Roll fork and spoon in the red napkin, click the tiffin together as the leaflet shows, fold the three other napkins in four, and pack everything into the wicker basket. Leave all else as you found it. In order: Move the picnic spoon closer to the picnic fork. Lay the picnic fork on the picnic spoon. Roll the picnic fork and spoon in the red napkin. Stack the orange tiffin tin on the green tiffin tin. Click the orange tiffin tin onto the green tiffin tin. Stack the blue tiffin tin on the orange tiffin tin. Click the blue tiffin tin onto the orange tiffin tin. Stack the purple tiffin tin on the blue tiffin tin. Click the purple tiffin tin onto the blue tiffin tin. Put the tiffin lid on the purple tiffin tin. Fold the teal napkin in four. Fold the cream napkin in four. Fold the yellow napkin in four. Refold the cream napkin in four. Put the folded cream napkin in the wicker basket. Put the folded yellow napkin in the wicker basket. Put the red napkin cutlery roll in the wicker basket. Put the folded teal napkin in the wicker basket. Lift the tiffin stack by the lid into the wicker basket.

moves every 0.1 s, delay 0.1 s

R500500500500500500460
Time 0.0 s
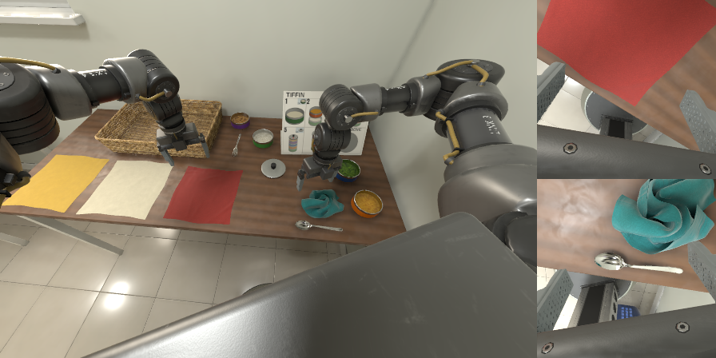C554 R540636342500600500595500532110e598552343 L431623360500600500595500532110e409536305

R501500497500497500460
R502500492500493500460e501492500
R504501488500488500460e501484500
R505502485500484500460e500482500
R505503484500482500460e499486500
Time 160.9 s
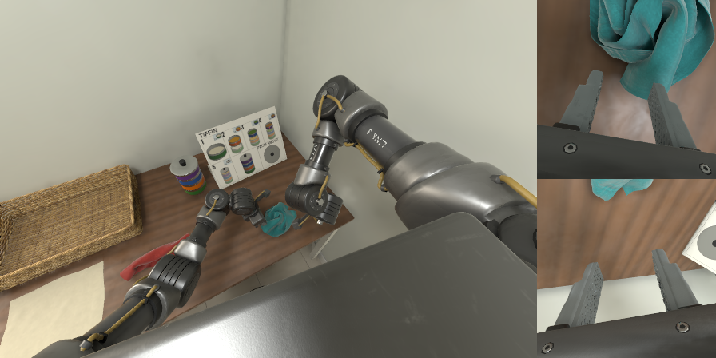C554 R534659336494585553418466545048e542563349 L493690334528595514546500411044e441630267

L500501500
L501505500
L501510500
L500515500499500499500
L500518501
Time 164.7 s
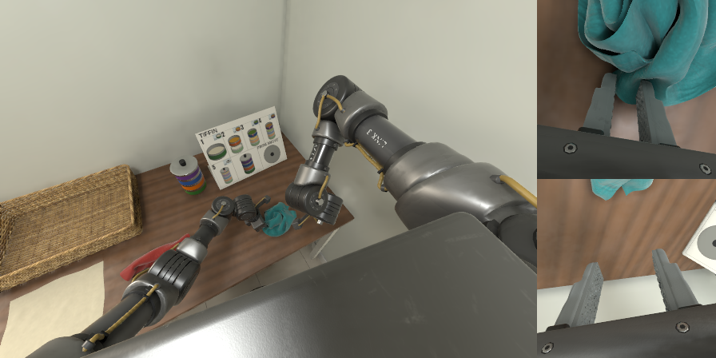C554 R534659336494585553418466545048e542563349 L493703335529595512545498411017e440629269

L500503500500500501496
hold
L499502500500500500496
hold
L500502500500500500497
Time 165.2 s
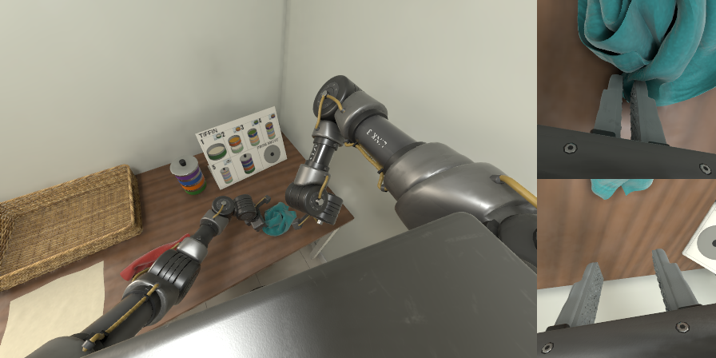C554 R534659336494585553418466545048e542563349 L493703335529595512545498411010e440629270

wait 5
L500502499
hold
L500503499
hold
L500502499
hold
hold
hold
L500503499
hold
hold
L500502499
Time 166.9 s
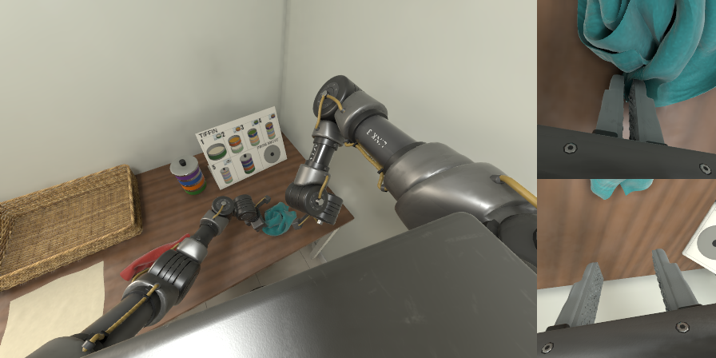C554 R534659336494585553418466545048e542563349 L493703335529595512545498411007e440629269

hold
hold
hold
L500503499
hold
hold
L500502499
hold
hold
hold
L500503499
hold
hold
L500502500
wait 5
L499495499
L498486499
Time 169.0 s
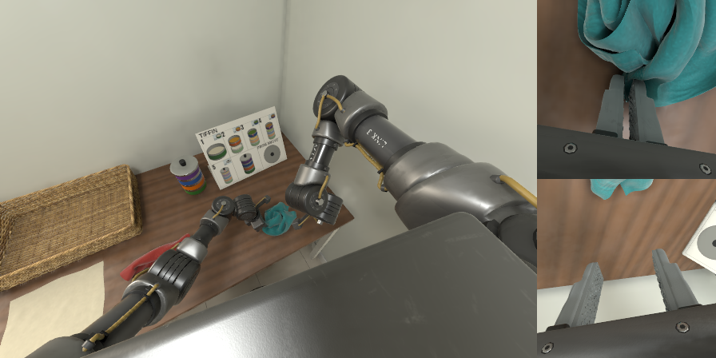C554 R534659336494585553418466545048e542563349 L493703335529595512545498411007e440629269

L496478498500499500497
L492473498501499500500
L486474496503499500500
L482478494505499500505
L479481493505498499500
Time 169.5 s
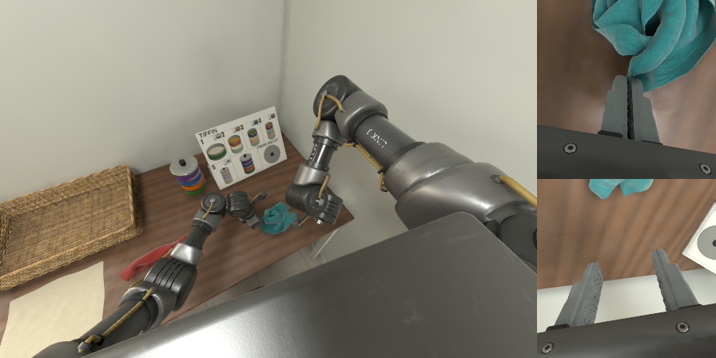C554 R534659336494585552418466545048e542563349 L489691333528595516546501411002e438631266

L476484492505498499500
L475487491505498499500
L474490491505499499500
L473491491505499500500
L472492492505498500500
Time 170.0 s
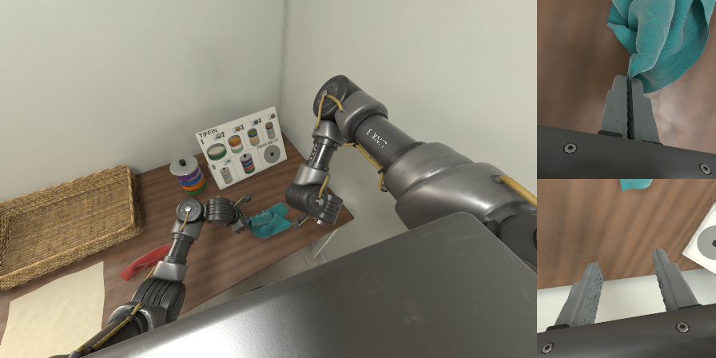C554 R534659336494585552418466545048e542563349 L475683329529592526549509413002e432637256

L472495492504498500500e474503486
L472496493504498499500e463500488
L477497495503499499500e465497491
L483498497503500499500e472497494
L492499498e484498497
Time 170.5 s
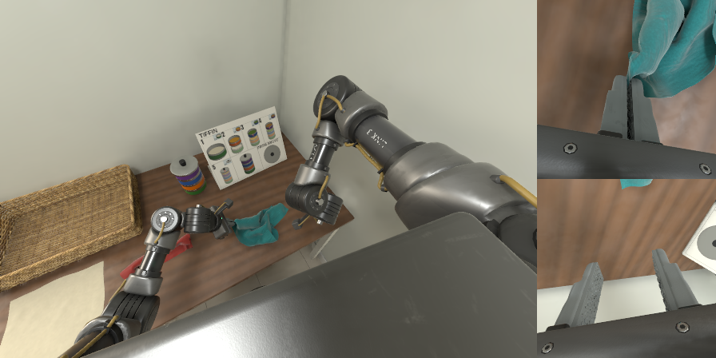C554 R534659336494585552418466545048e543563349 L461680325529590534552515416002e417638249

L498500499e495499499
hold
hold
hold
L493501503e490496503
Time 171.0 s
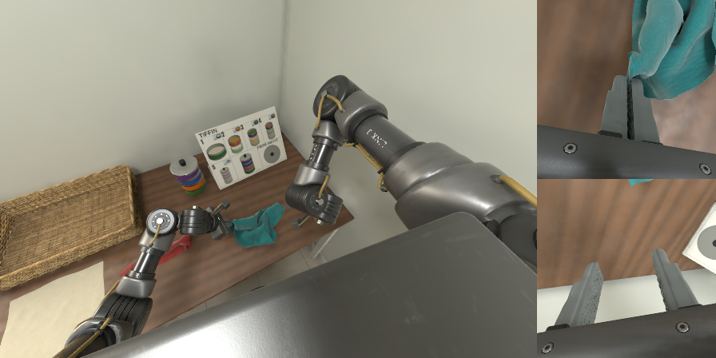C554 R534659336494585552418466545048e542563349 L460680325529589535551516416002e413637248

L486502507e481492506
L479503510e480491506
L476503511
L473503511500499500500
L473503511
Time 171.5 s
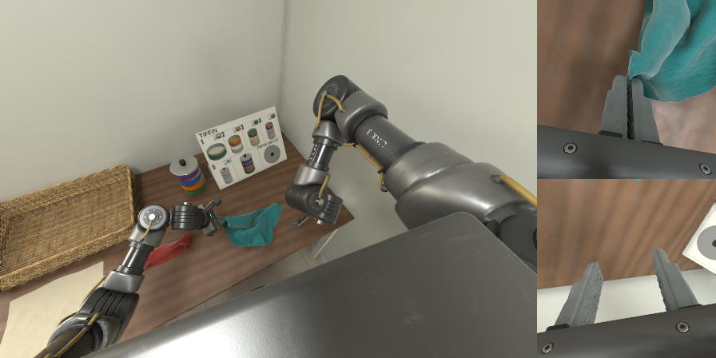C554 R534659336494585552418466545048e542563349 L451682329529589535551516416002e406634250

L473503511
L473503511
L472503510
L473503509501500501500
L473503510
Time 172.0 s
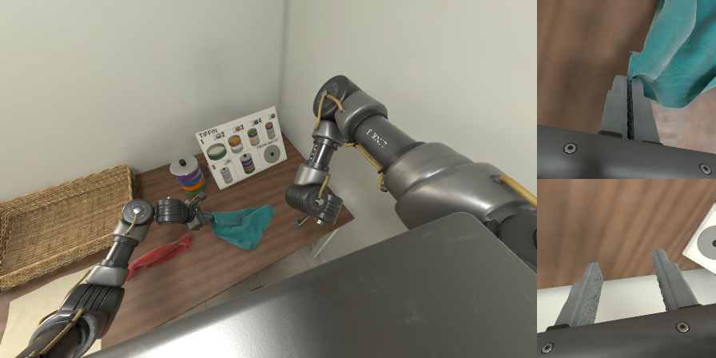C554 R534659336494585552418466546048e542563349 L436683335529589535552516416002e398630252

L473503509501499501500
L472503508502499501500
L473503508
L478502506
L484501504501499500500
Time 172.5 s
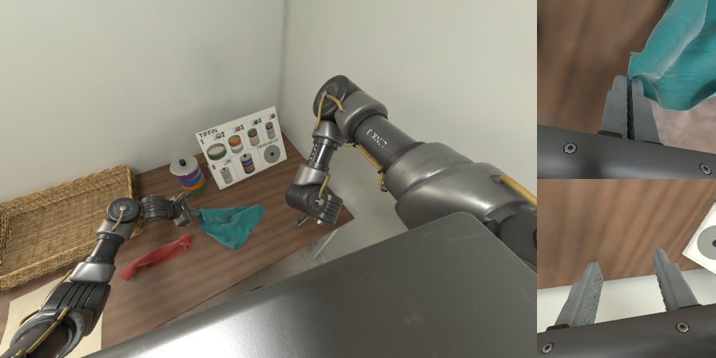C554 R534659336494585552418466545048e542563349 L421685340527589537552519417002e392626253

L491501502
hold
hold
hold
hold
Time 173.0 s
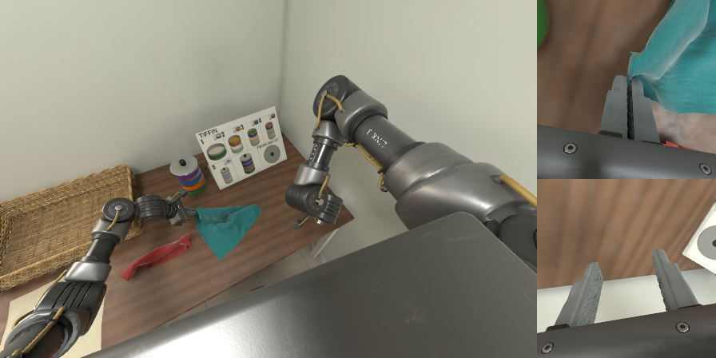C554 R534659336494585552418466546048e542563349 L418685341527588538553519417002e390625253

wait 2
L500512499498501502500
L499524499496501504500
L499528500495501505500
L498526500496500504500
L499517500498500503500
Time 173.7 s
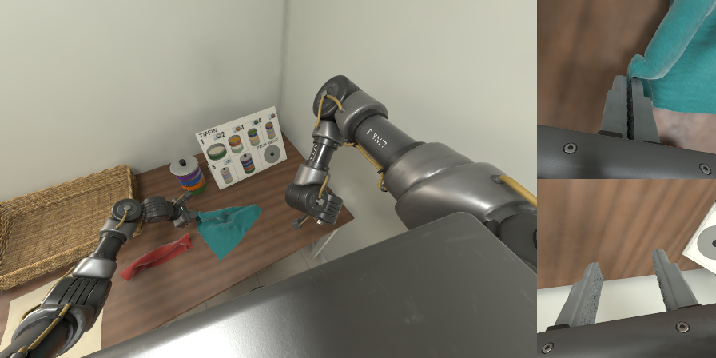C554 R534659336494585552418466546048e542563349 L418694341524591533551517416002e393625256

L499506499499500501500
hold
hold
L500499500500500500536
L499498500
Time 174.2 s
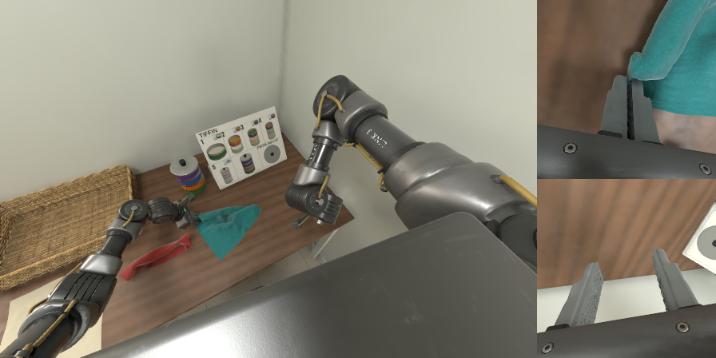C554 R534659336494585553418466545048e542563349 L418698340522593531551516415002e394625257

L498498499
L498498499
hold
L500499500
hold
